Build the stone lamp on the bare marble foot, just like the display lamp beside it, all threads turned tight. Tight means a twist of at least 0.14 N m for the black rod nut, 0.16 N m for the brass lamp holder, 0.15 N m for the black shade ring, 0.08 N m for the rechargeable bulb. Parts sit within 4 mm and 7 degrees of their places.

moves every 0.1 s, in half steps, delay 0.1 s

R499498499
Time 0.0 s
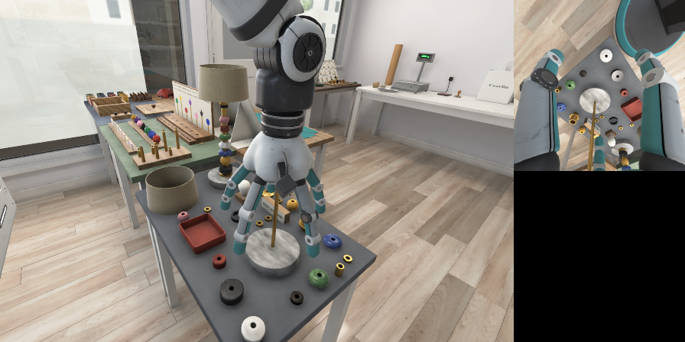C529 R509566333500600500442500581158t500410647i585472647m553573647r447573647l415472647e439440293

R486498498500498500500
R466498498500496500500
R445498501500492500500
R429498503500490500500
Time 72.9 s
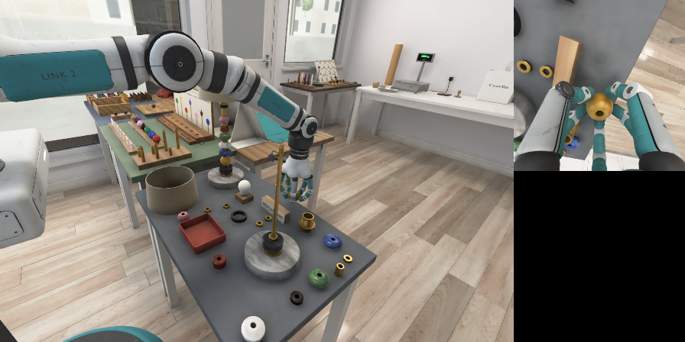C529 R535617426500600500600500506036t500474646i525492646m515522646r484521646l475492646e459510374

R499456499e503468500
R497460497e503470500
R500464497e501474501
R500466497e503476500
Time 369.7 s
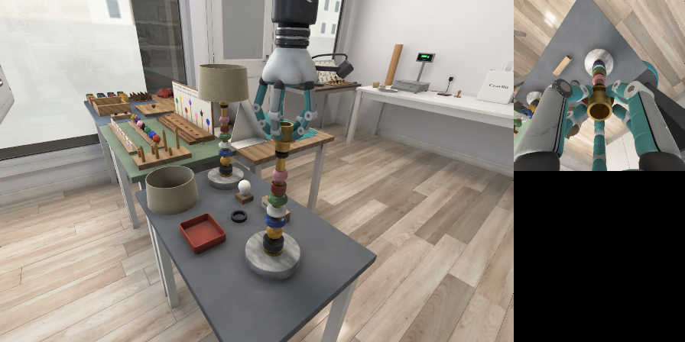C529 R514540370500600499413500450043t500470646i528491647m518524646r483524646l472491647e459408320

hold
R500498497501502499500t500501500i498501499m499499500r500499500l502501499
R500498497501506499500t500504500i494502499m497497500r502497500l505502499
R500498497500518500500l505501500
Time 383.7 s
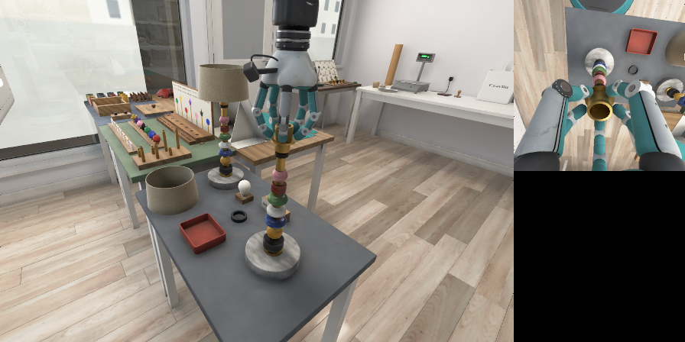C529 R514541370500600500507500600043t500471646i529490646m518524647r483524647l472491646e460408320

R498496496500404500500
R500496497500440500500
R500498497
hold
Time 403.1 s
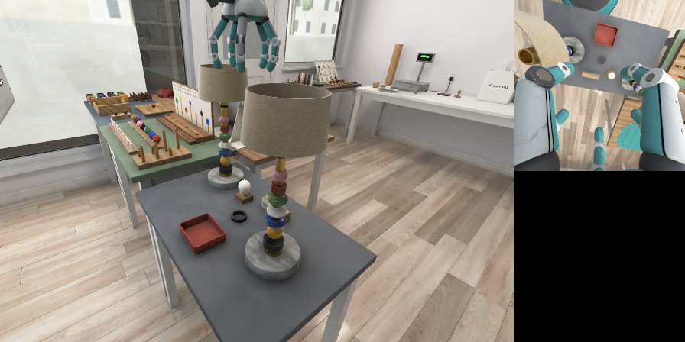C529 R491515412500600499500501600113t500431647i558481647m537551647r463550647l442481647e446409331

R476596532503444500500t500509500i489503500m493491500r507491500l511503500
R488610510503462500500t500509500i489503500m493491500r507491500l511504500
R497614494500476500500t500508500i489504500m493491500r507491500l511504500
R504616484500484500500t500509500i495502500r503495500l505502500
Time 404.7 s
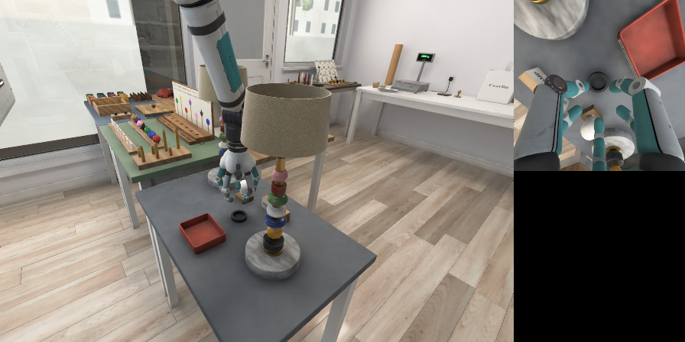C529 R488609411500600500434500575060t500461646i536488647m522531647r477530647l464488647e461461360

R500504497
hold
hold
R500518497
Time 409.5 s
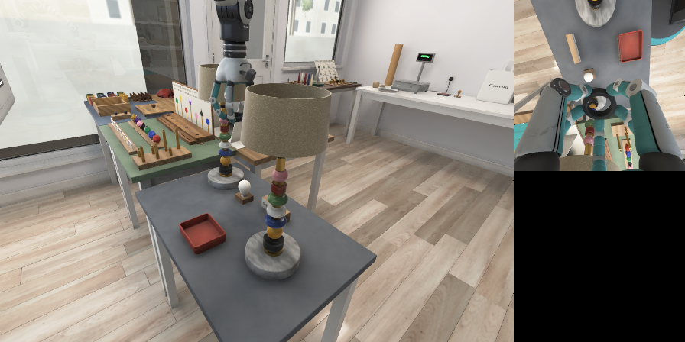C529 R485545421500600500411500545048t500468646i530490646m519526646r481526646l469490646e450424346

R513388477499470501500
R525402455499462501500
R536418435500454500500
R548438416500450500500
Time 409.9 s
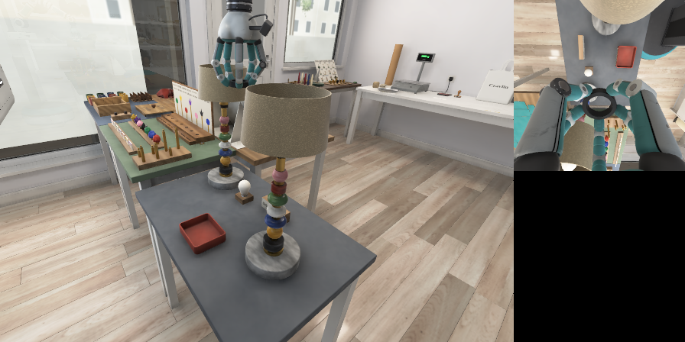C529 R490520413500600500401500516048t500468646i530490646m519526646r481526646l469490646e447410333

R555458403500450500500
R556474396499452499500
R556482393499452499500
R554486395499454499500
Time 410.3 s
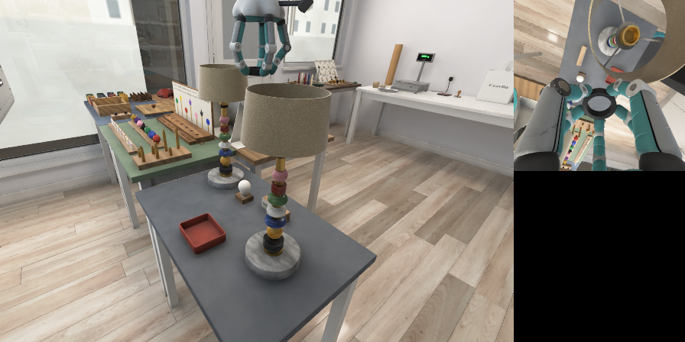C529 R501514394500600500401500484048t500468646i530490646m519526646r481526646l469490646e448404323

R554490398500456500500t500506498m496492497r504493497l508501498
R550502408499460501500
R541516424499468499500
R522528455499482499500
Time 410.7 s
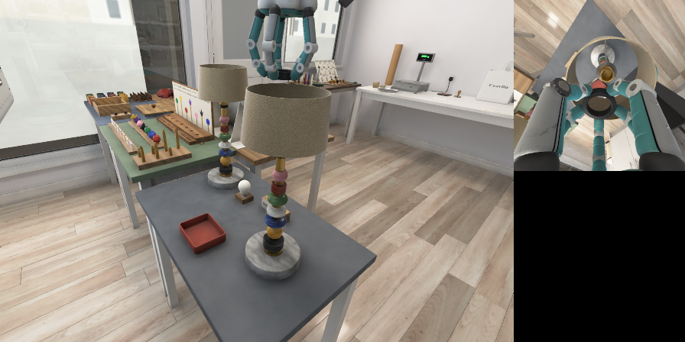C529 R513514372500600500412500452048t500468646i530490646m519526646r481525646l469489646e450400311

R505534483
R500522497
R499506499
hold
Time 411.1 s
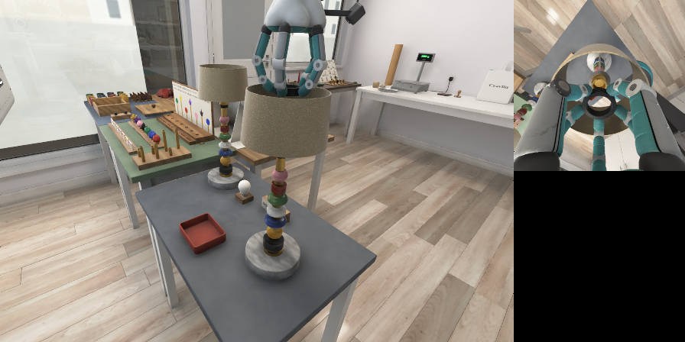C529 R514519370500600500414500450048t500468646i530490646m519526646r481525646l469489646e451401312

hold
R500520497
R500544497
R500558497
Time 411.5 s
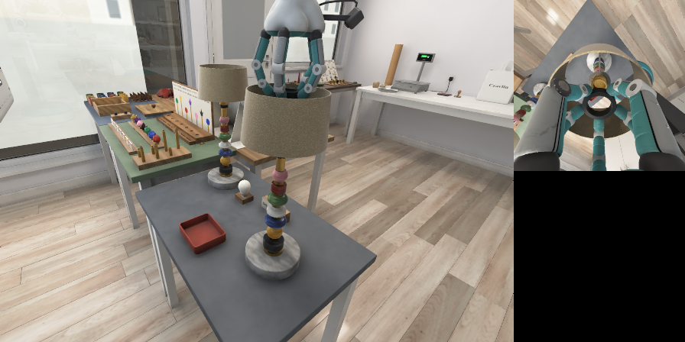C529 R514522370500600500414500450048t500468646i530490646m519526646r481525646l469489646e452401313

R500558497
R498546496
R498530496
R500520497501498499500
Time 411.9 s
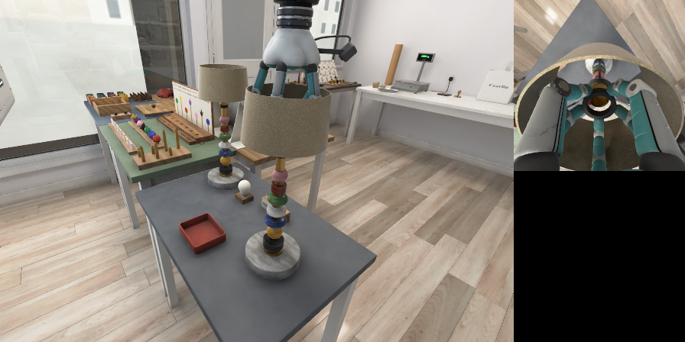C529 R514534370500600500414500450048t500468646i530490646m519526646r481525646l469489646e457405317

R500516497m497492497r505493497l508503497
hold
R498500496
hold
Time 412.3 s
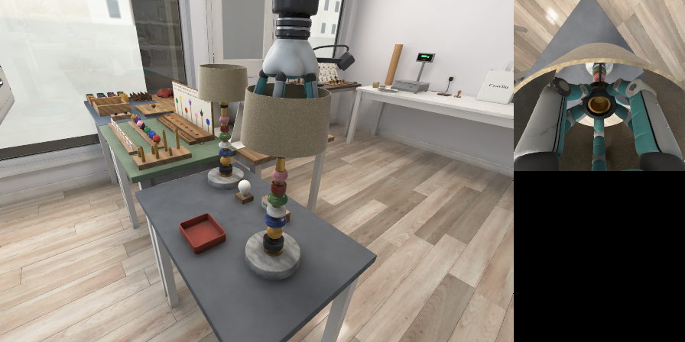C529 R514537370500600500414500449048t500468646i530490646m520526646r481526646l469490646e458406318

hold
R500510497
R500520497500508500500
R500514497500544500500
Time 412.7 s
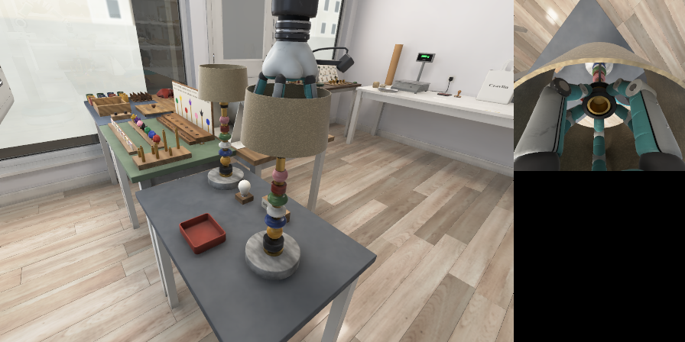C529 R514538370500600500414500450048t500468646i530490646m520526646r481526646l469490646e458407319

R500504497500584500500
R498502496500602500500m496493497l508501497
R498502496500606500500
R498502496500608500500
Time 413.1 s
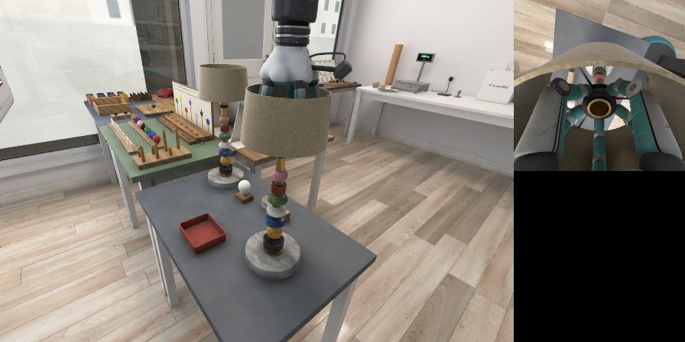C529 R514540370500600500400500508048t500468646i530489646m520526646r481526646l469490646e459407319

R498500496500608500500
R498500496500606500500
R498502496500606500500
R498502496501606501500m495494498
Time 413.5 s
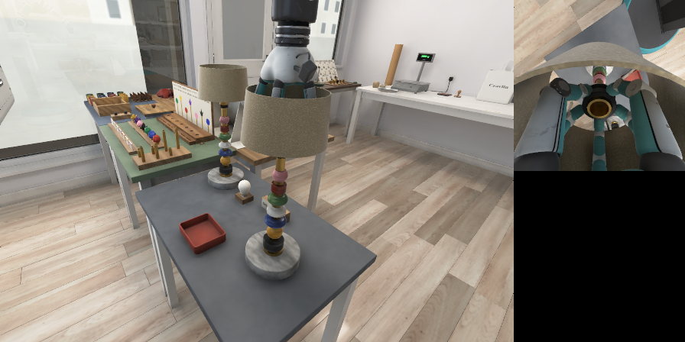C529 R514540370500600500437500577048t500468646i530489646m520526646r481526646l469490646e459407319

R498500496501606501500
R500502497500606500500
R500502497500606500500
R500500497500608500500
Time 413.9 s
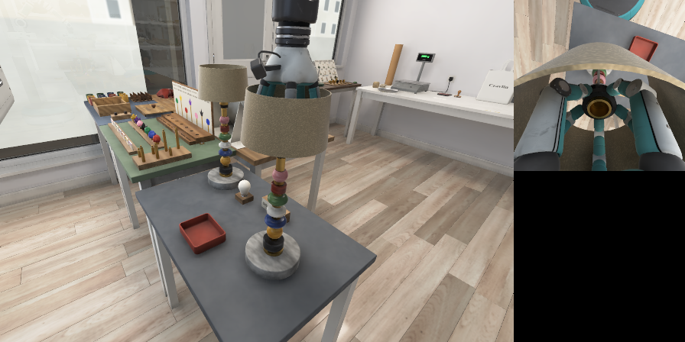C529 R514540370500600500511500599048t500468646i530490646m519526646r481525646l469490646e459408319

R500502497500608500500
R500502497500606500500
R500500497500606500500
R500502497500606500500
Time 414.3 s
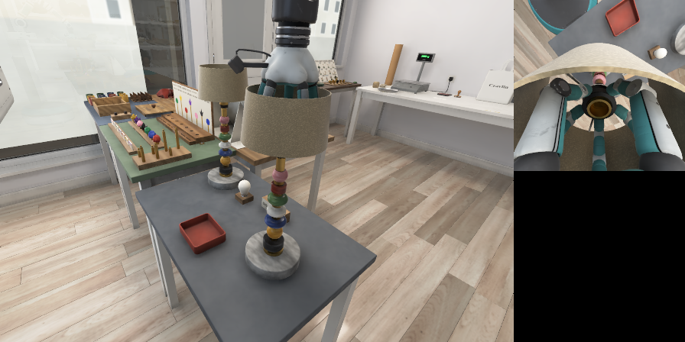C529 R514540370500600500579500562048t500468646i530490646m519526646r481525646l469490646e459408320

R500502497500606500500
R500500497500608500500
R500502497500608500500
R500502497501606499500
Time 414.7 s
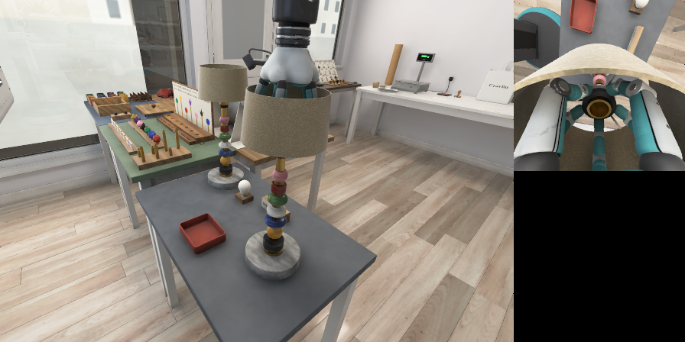C529 R514540370500600500599500486048t500468646i530490646m519526646r481525646l469490646e460408320

R498500496501606499500
R498500496500606500500
R500502497500606500500
R500502497500606500500
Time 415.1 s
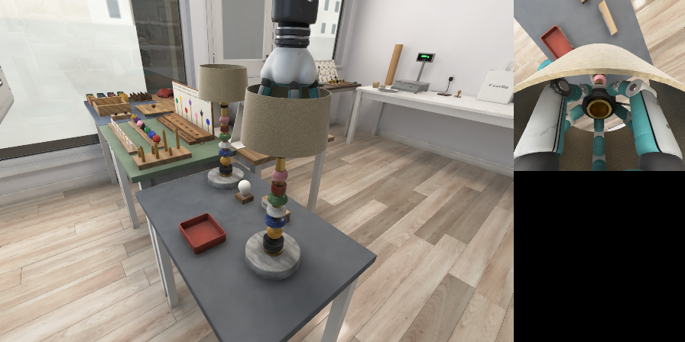C529 R514540370500600500560500420048t500468646i530490646m519526646r481525646l469490646e459408319

R498500496500606500500
R498502496500608500500
R498502496500608500500
R498500496500606500500
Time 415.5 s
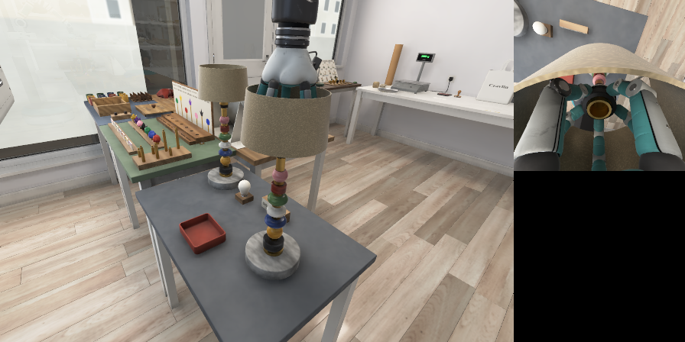C529 R514540370500600500484500401048t500468646i530490646m519526646r481525646l469490646e459408320

R498500496500578500500
R498500496500536500500
hold
hold
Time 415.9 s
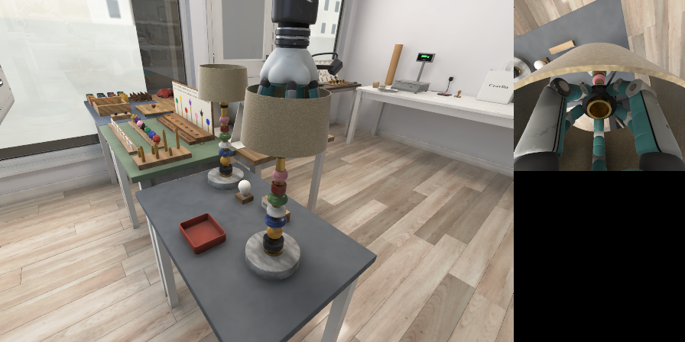C529 R514540370500600500442500419048t500468646i530490646m519526646r481525646l469490646e459408320

R498500496500496500500t500504499i494502498m498495498r503495498l506501498
Rt500501500i498501500m499499500r501499500l502500500
R500500497500494500500t500499500i501500500m500501500r500501500l499500500
R500502497500492500500r500501500
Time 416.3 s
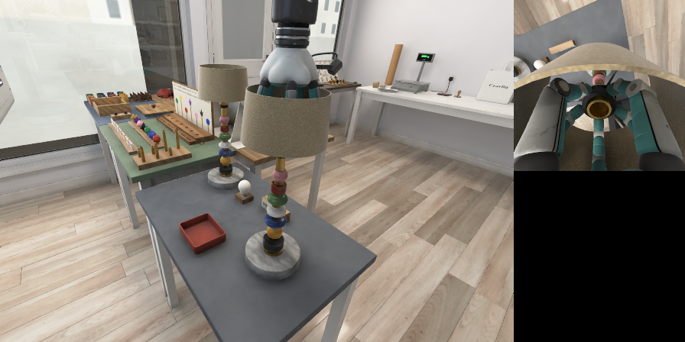C529 R514540370500600500443500418049t500467647i531490647m519527646r480526646l468489646e459408320

R498502496501482501500t500499500i501500500m501501500r500501500l499500500
R498500496501468501500t500499500i501499500r500501500l499500500
R500498497500438500500t500497500i503499500m503502500r498503500l497499500
R500496497500410500500m502502500
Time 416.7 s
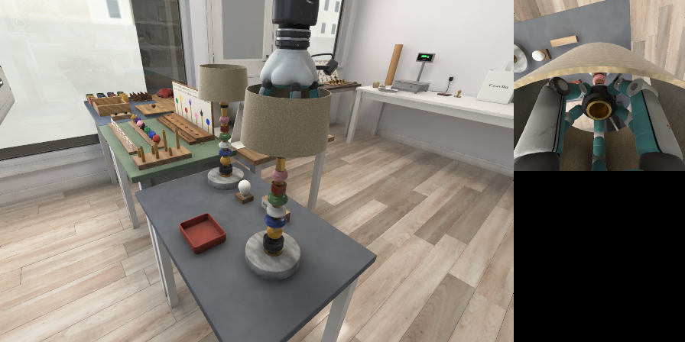C529 R514541370500600500468500405054t500465647i533489647m521528646r479528646l466489646e460408320

R499496499500396500500l499500500
R500496497500394500500t500499500i502499500
R500498497500394500500t500499500m500501500r500501500l499500500
R500498497500394500500i501500500r500501500
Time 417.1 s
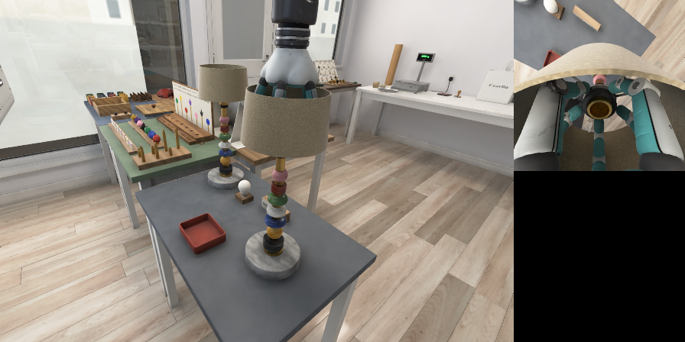C529 R514540370500600499536500407058t500463647i535488647m522530647r478529646l465488646e459408320

R499498499500394500500
R499498499501396501500
R500498497501396501500
R498498496500394500500
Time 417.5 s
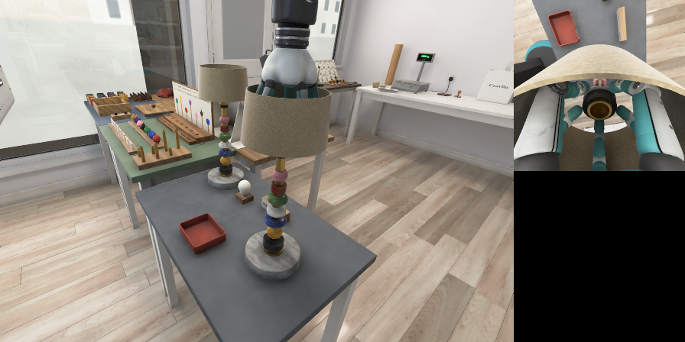C529 R514540371500600500592500460059t500462647i536488647m522530647r478530646l464488646e459408320

R498496496500394500500
R500496497500394500500
R500498497500394500500
R500498497500394500500
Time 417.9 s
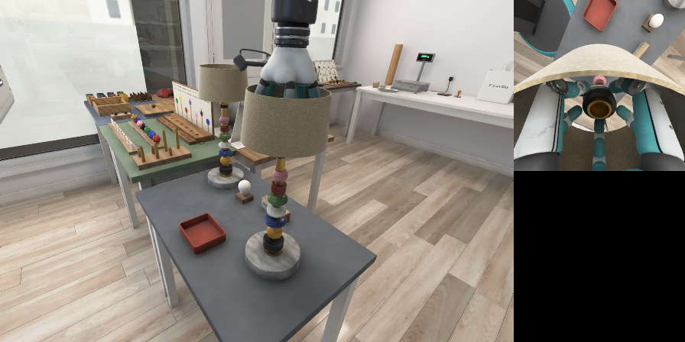C529 R514540370500600500592500538059t500462647i536488647m522530647r478530646l464488646e459408320

R498498496500396500500
R498498496500396500500
R500498497500394500500
R500498497500394500500
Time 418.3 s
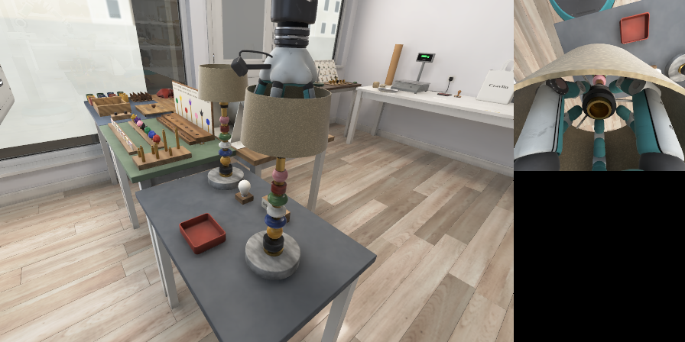C529 R514540370500600500528500596059t500462647i536488647m522530647r478530646l464488646e459408319

R500498497500394500500
R498496496500394500500
R500496497500394500500
R500498497500396500500
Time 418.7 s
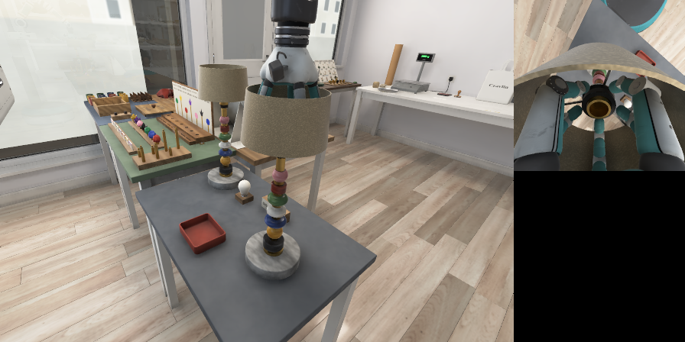C529 R514540370500600500459500591059t500462647i536488647m522530647r478530646l464488646e459407319

R500498497500396500500
R500498497500394500500
R500498497500394500500
R498498496500394500500
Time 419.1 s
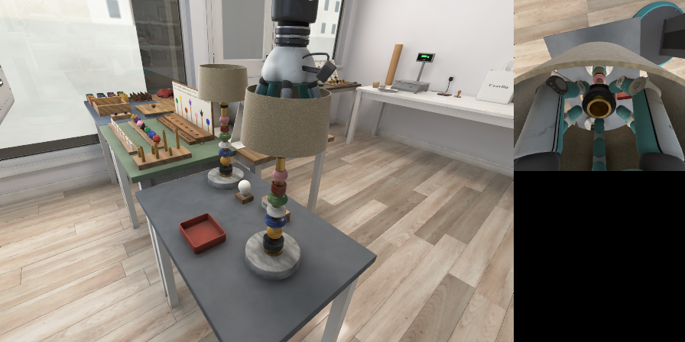C529 R514540370500600500406500535059t500462647i536488647m522530647r478530646l464488646e459407319

R498496496500394500500
R500496497500394500500
R500498497500416500500
R500498497500456500500
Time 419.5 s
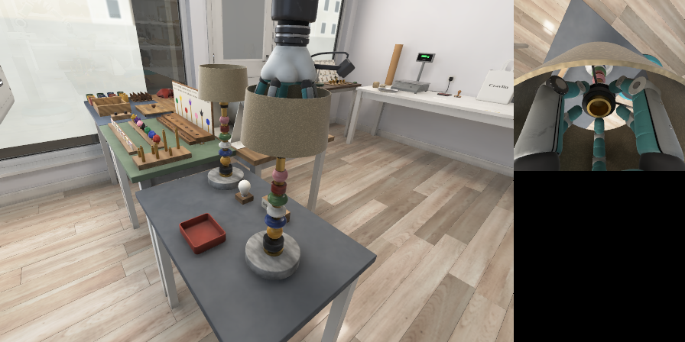C529 R514539370500600500409500459059t500462647i536488647m522530647r478530646l464488646e459407319

hold
R500498497
hold
Rt500503500i497501500m498497500r502498500l502501500
R500498497501504501500t500505500i495502500m497496500r503496500l504501500
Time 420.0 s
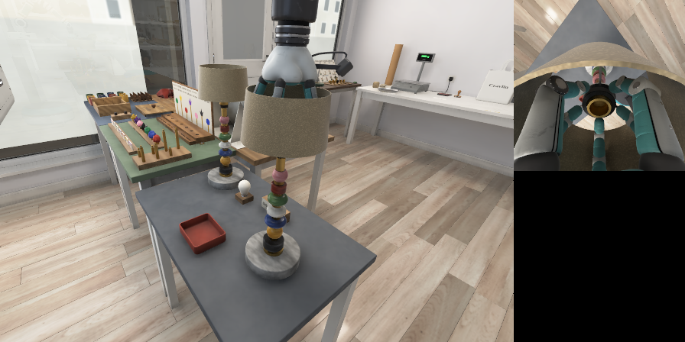C529 R514539370500600499414500449059t500463647i536488647m522530647r478530646l464488646e459407319

R500498497501512501500t500505500m497496500
R500498497500522500500t500505500i495502500m497496500r503496500l504501500
R497498497500544500500t500500499i498501500m500499500r503496500l504501500
R497500497500576500500t500501500m499498500r501499500l501500500
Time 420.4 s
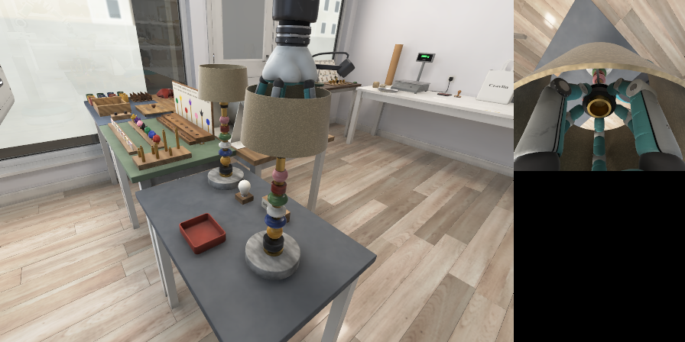C529 R514539370500600500408500460050t500467647i531490647m520527647r481527647l468489646e459407319

R500500497500598500500t500505498i494502497m496495497r503496498l504502498
R500500497500604500500t500509497i490504496m493492496r505493496l508503497
R499500499500606500500
R499498499500606500500
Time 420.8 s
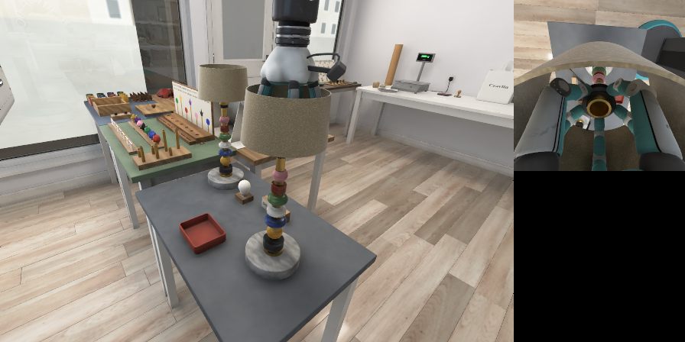C529 R514540370500600500405500531048t500468646i531490646m519526646r481526646l469490646e459408319

R499498499500606500500
R499498499500606500500
R500498497500606500500l508502497
R500498497500606500500
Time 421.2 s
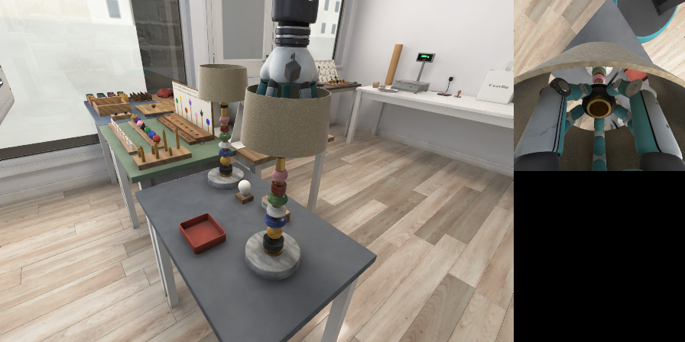C529 R514540370500600500456500590048t500468646i530490646m519526646r481525646l469490646e459408319

R500498497500606500500
R500498497500606500500
R500498497500606500500
R500498497500606500500
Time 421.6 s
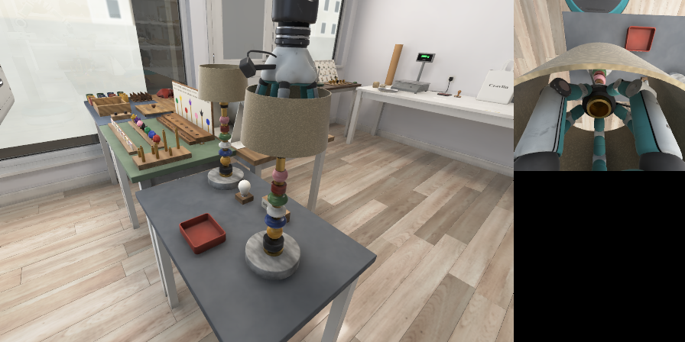C529 R514540370500600500543500590048t500468646i530490646m518526646r481526646l469490646e459408320

R500498497500606500500
R500498497500606500500
R500498497501606499500m496492497l508501497
R500498497501606499500
